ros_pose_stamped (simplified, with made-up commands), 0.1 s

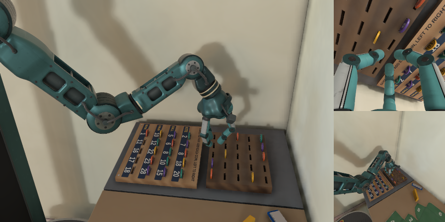R 509 287 73, -1 0 -100, -98 -19 1, 22, tips 0 -20 153, 17 10 152, -17 10 152. Base. Camera 679 -511 628, -32 81 -49, 94 35 -4
pose: {position: {x: 0.5091, y: 0.2866, z: 0.0731}, orientation: {x: 0.770, y: -0.638, z: -0.002, w: 0.002}}
gripper: {position: 0.0223}
thumb: {thumb_x: 0.0000, thumb_y: -0.0200, thumb_z: 0.1526}
index: {index_x: 0.0166, index_y: 0.0096, index_z: 0.1520}
middle: {middle_x: -0.0166, middle_y: 0.0096, middle_z: 0.1519}
base: {forward: 0.0000, left: 0.0000, turn_left: 0.000}

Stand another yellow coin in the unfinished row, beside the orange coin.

pose: {position: {x: 0.5374, y: 0.2814, z: 0.0698}, orientation: {x: 0.770, y: -0.638, z: 0.000, w: -0.001}}
gripper: {position: 0.0226}
thumb: {thumb_x: 0.0000, thumb_y: -0.0204, thumb_z: 0.1518}
index: {index_x: 0.0167, index_y: 0.0090, index_z: 0.1514}
middle: {middle_x: -0.0165, middle_y: 0.0099, middle_z: 0.1519}
